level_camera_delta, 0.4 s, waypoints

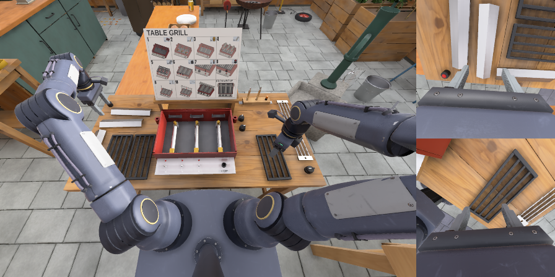R 288 544 289, 0 100 0, 68 0 73, 68. L -521 540 520, 0 100 0, 3 0 -100, 71. Base. Camera 1504, 0 85 53, 100 0 0

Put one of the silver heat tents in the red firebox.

R521498499500558500500 L500500500 B500500500
